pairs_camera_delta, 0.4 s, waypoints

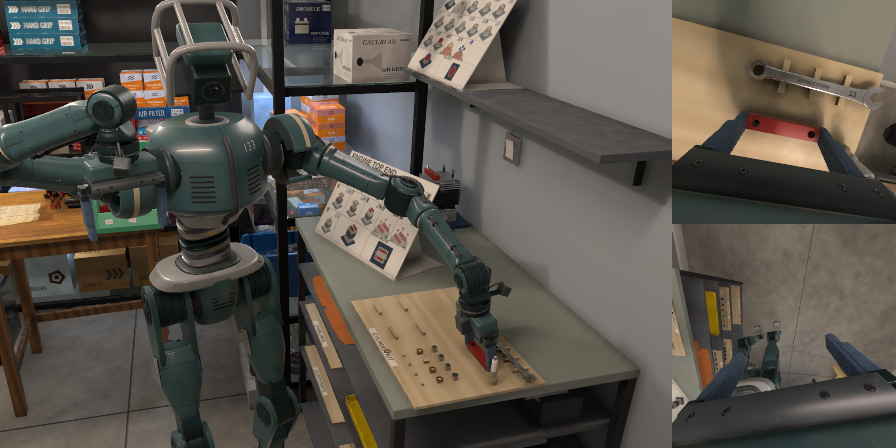R -362 3 1055, -1 92 40, -82 22 -53, 110. L 331 295 1391, 19 88 44, 28 38 -88, 94. Base. Camera 842, 1 -92 -40

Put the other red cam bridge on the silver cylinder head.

R: position x=+0 y=+0 z=+0 | L: position x=+0 y=-4 z=-2 rotation rx=-0.2 ry=+0.2 rz=+0.0 grip=-4 | base forward=+0 left=+0 turn_left=+0.0
